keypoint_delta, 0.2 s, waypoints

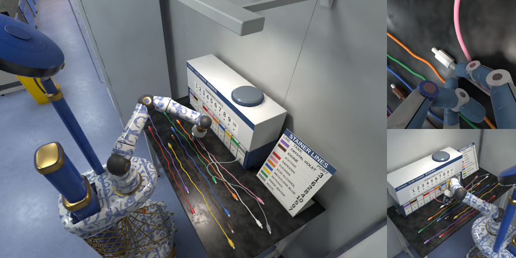R -20 1021 972, -23 87 45, 40 50 -77, 21, tips 0 28 102, 12 7 146, -12 7 147. Base. Camera 1892, -2 70 71, 100 3 0

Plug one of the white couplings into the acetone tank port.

R498503505499498503503503496t500500500i501500499m500500499 B500500500
